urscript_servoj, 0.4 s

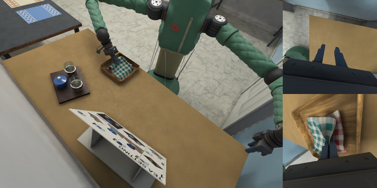R joints 69 91 -78 131 105 -53 51, 542 -378 841, 19 54 -82, -27 -77 -57, 3. L joints 83 52 -70 75 -98 102 -96, 906 511 948, 0 0 -100, 89 -45 0, 30. Torso joints 537. Base. Camera 1288 -20 1618, -57 -9 -81, -32 94 12
servoj([1.1985, 1.5910, -1.3659, 2.2927, 1.8298, -0.9270, 0.8968]) # right
rq_move(248) # right
servoj([1.4502, 0.9129, -1.2191, 1.3017, -1.7149, 1.7863, -1.6768]) # left
rq_move(185) # left
set_torso([0.537])
set_base([0.000, 0.000, 0.0000])

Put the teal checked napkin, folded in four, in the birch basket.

servoj([1.1990, 1.5870, -1.3641, 2.2954, 1.8259, -0.9280, 0.9053]) # right
rq_move(255) # right
set_base([0.000, 0.000, 0.0002])
